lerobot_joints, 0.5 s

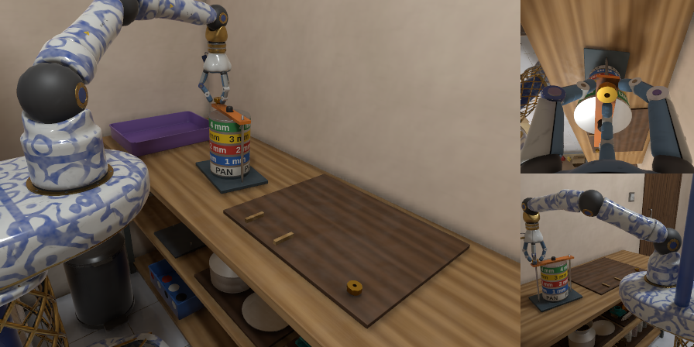R joints -44 61 -55 59 46 79 41, 626 206 249, 1 0 -100, 74 -67 1, 39, tips 0 -27 146, 24 14 147, -24 13 146. Torso joints 575. Base. Camera -156 -725 553, 66 61 -43, 69 -72 3
{"j1.pos": -43.7, "j2.pos": 60.7, "j3.pos": -54.8, "j4.pos": 58.7, "j5.pos": 46.4, "j6.pos": 79.4, "j7.pos": 40.8, "grip.pos": 27, "thumb_x.pos": 0.0, "thumb_y.pos": -27.1, "thumb_z.pos": 146.3, "index_x.pos": 23.7, "index_y.pos": 13.7, "index_z.pos": 146.7, "middle_x.pos": -23.8, "middle_y.pos": 13.5, "middle_z.pos": 146.2, "t1.pos": 575.3, "forward.pos": 0.0, "left.pos": 0.0, "turn_left.pos": 0.0}

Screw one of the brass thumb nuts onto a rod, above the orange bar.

{"j1.pos": -39.7, "j2.pos": 56.8, "j3.pos": -43.4, "j4.pos": 58.9, "j5.pos": 36.4, "j6.pos": 75.6, "j7.pos": -23.5, "grip.pos": 27, "thumb_x.pos": 0.0, "thumb_y.pos": -27.3, "thumb_z.pos": 146.4, "index_x.pos": 23.0, "index_y.pos": 13.1, "index_z.pos": 146.7, "middle_x.pos": -23.9, "middle_y.pos": 13.6, "middle_z.pos": 146.2, "t1.pos": 576.3, "forward.pos": 0.0, "left.pos": -0.2, "turn_left.pos": 0.0}
